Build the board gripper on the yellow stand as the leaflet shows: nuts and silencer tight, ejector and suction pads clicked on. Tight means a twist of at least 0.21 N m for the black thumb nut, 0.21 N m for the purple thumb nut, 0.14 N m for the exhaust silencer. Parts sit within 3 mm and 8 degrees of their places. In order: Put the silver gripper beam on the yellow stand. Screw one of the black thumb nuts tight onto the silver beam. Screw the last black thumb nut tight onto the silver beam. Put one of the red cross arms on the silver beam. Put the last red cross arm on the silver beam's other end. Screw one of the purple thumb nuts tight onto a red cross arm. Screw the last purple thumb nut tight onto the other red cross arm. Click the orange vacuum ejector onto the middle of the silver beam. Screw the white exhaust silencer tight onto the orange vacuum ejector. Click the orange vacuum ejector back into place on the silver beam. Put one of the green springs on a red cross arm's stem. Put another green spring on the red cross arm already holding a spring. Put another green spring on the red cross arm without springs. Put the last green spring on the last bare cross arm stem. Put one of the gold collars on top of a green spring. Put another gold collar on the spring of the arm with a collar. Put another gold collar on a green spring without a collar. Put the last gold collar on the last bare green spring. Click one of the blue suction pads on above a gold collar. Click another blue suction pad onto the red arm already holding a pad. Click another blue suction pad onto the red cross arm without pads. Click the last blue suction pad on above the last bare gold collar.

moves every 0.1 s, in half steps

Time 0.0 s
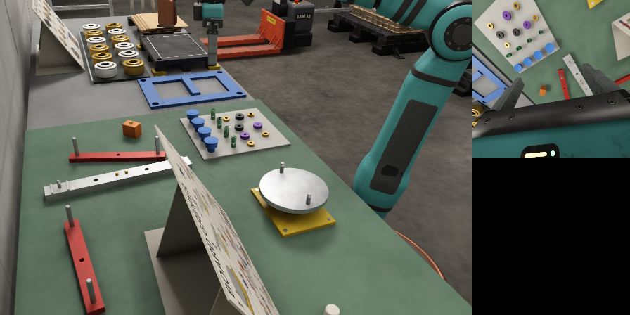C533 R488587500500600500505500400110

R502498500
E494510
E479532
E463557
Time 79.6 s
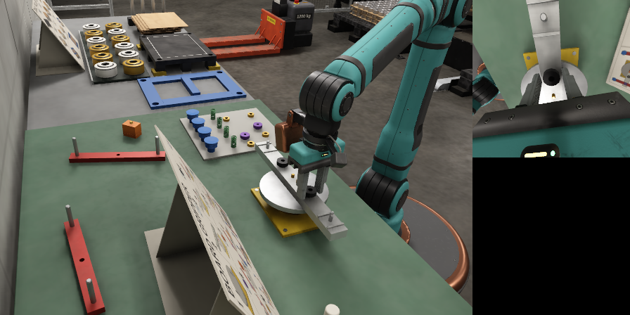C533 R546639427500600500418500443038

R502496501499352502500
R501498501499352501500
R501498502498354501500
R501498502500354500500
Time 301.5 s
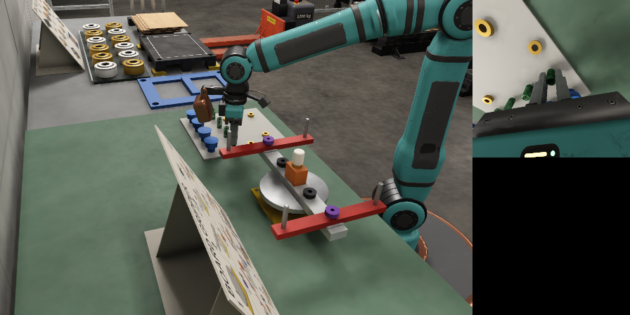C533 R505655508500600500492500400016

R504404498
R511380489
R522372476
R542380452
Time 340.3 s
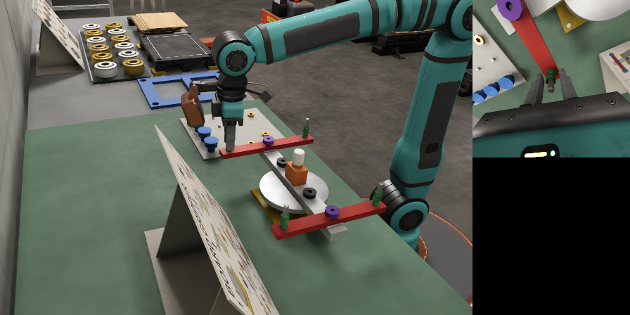C533 R501633467500600500512500401029

R502470500
R502438502
R503414506
R513402528
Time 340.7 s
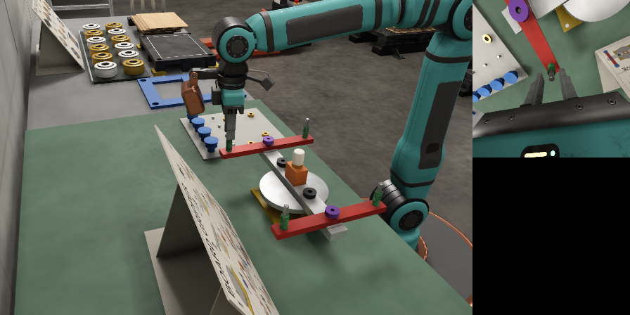C533 R501626467500600500512500401029

R522410551500498500503
R533454579
R540506598
R543546608
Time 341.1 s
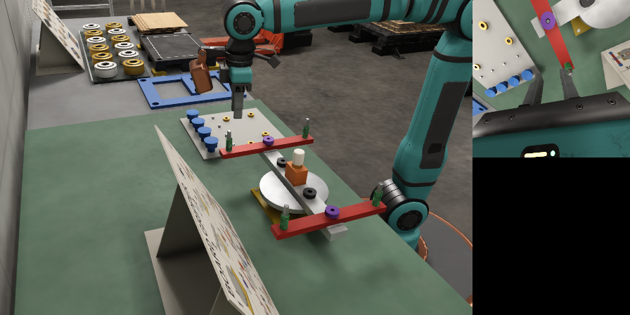C533 R505617478500600500513500401032

R544568611
R544574609
R544578609502498500503
R543582604
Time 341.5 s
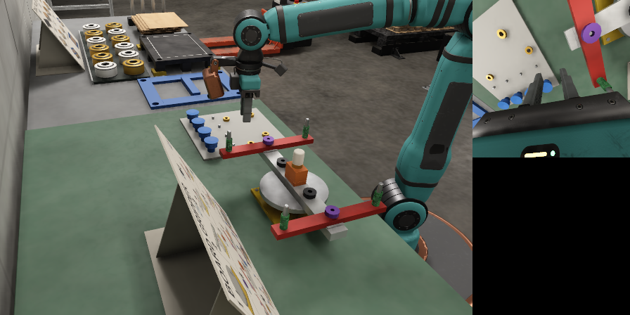C533 R512630498500600499513499401035

R540586598
R534594577
R525596556
R514582530
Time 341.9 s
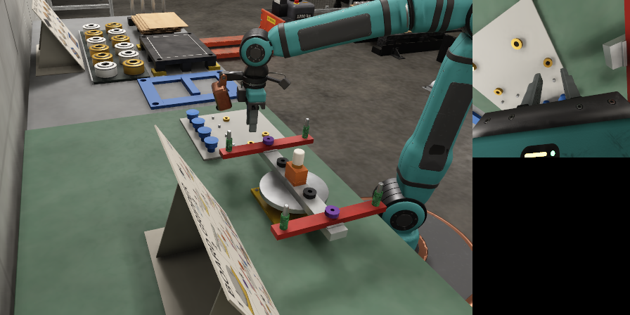C533 R517645510500600500513500401035

R508562515
R503534505
R504516503
R502504500
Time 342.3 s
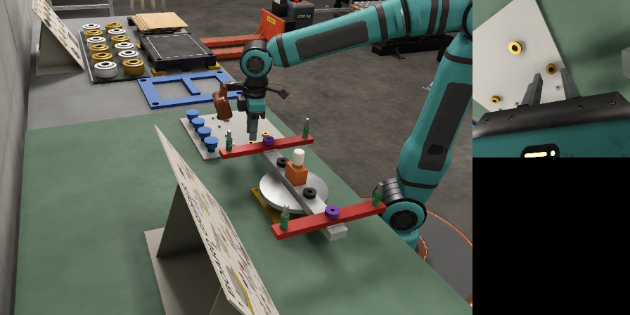C533 R517651511500600500514500401035

hold
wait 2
R502504500
R502512500
R502526500
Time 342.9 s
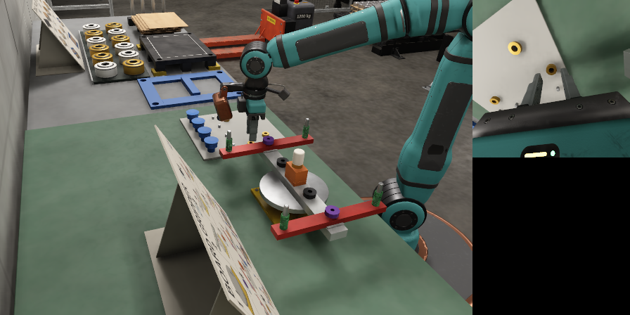C533 R517652511500600500514500401035

R502534498
R502534498
R502526498
R502516500
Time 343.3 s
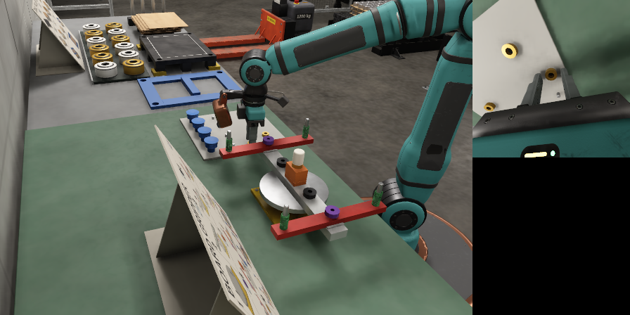C533 R517657511500600500513500401035

hold
hold
hold
R502498498500500500480
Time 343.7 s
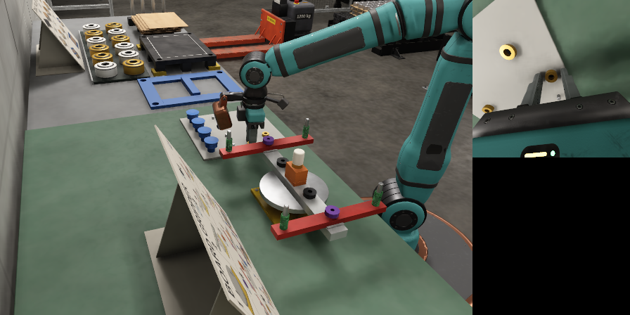C533 R517659511500600500514500401035

hold
hold
R502498500
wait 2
R502486500
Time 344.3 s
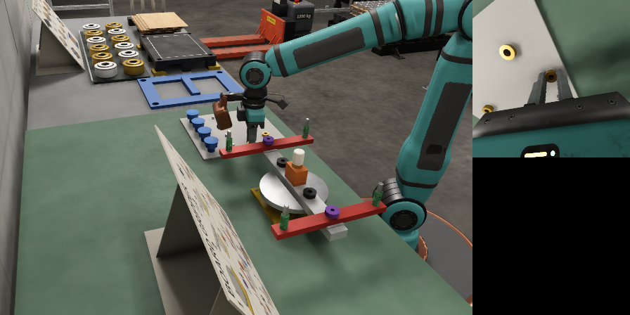C533 R518659511500600500514500401020

R502468500
R502438498
R503410496
R504386482
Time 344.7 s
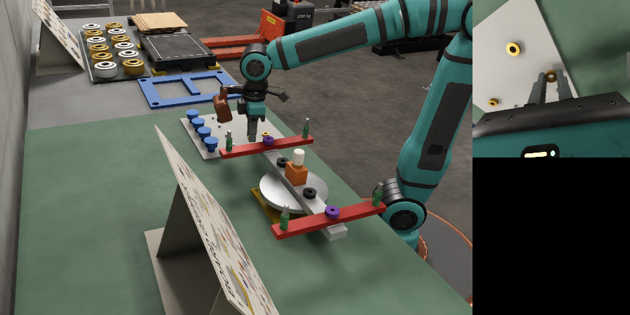C533 R518653511500600500514500401020

R505376462
R509388433
R511406405
R512434383
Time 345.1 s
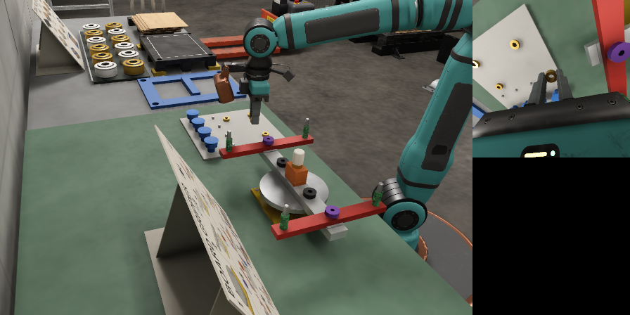C533 R518633502500600501513501401020

R514454369
R515468363
R516474359
R516476357
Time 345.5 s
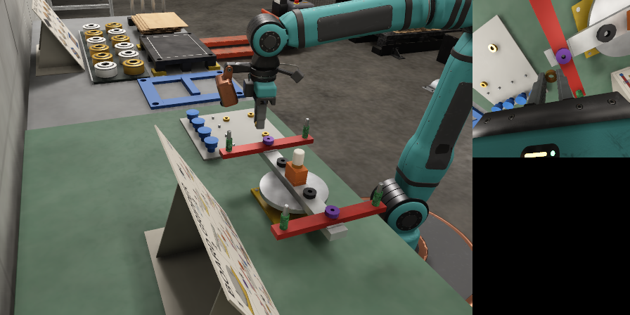C533 R520627481500600501514501401020

R516478357
R516478357
R516478357
R514478357
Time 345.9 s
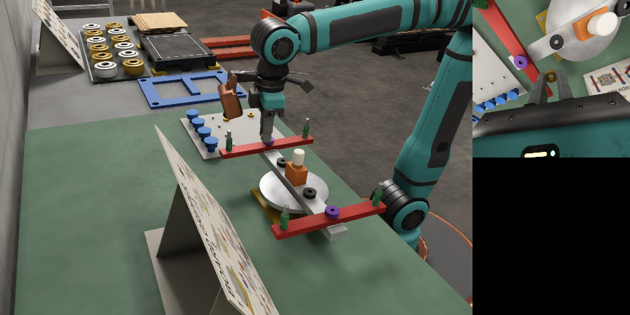C533 R522623458500600501514501401020

R514478357
R516478357
R516478357
R516478357
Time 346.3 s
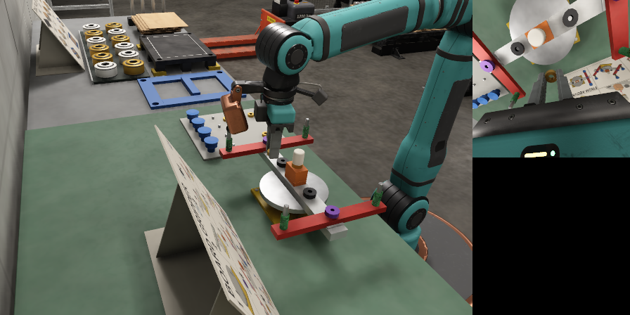C533 R524620435500600501514501401020

R516478357
R514478357
R514480359
R514492369
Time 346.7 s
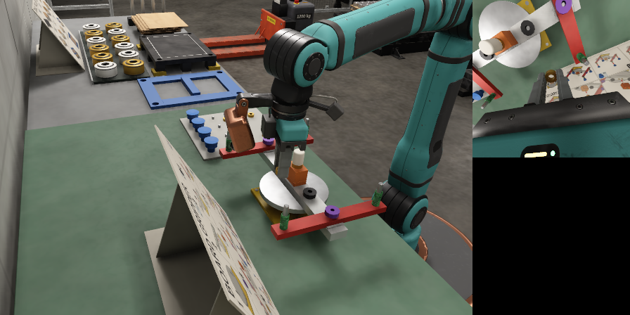C533 R526616413500600501514501401020

R512504387
R509518422
R506528458
R502522484
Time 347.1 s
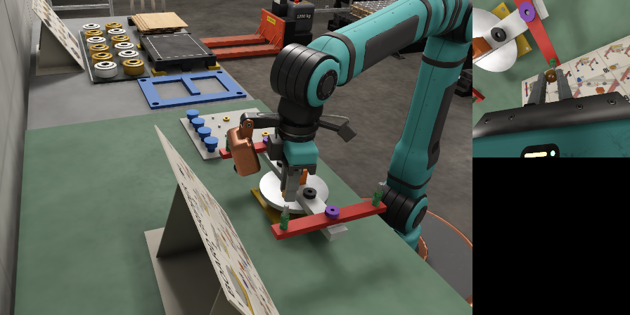C533 R528618398500600501514501401020

hold
R500504500
hold
hold
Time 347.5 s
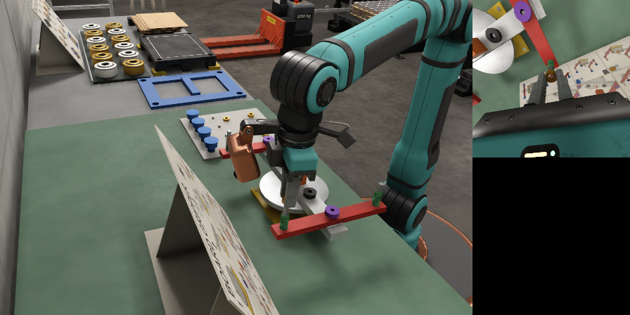C533 R528620397500600500514500401020

hold
R502498502
hold
R501498504
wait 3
R502506502
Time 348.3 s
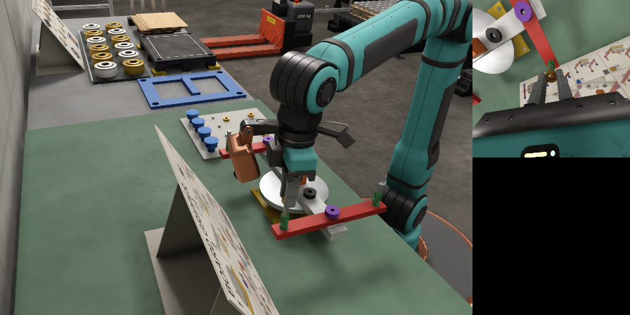C533 R528620397500600500514500401020

R501514504
R501524504
R501532504
R502532502
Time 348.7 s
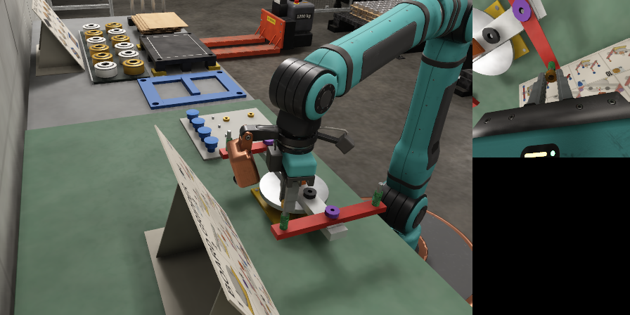C533 R528624398500600500514500401020

R502528502
R502518502
hold
hold
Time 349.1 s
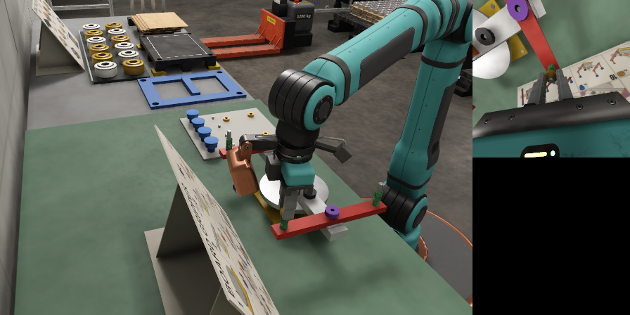C533 R528628398500600500514500401020

hold
R502498502500500500514
hold
hold
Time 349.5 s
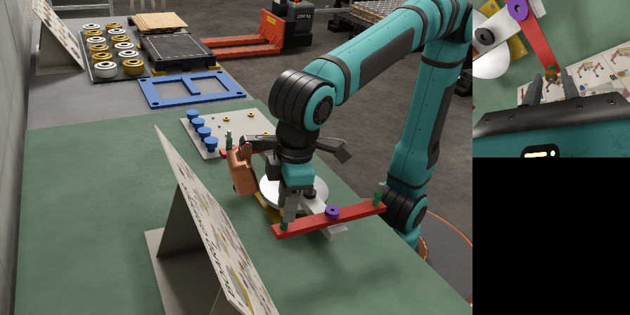C533 R528628398500600500514500401034

hold
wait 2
R502486502
R501470504
R501446520
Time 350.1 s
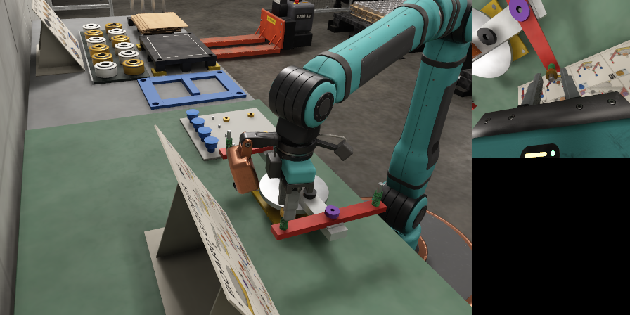C533 R528626398500600500514500401034

R502432543
R501446579
R503470611
R504494632
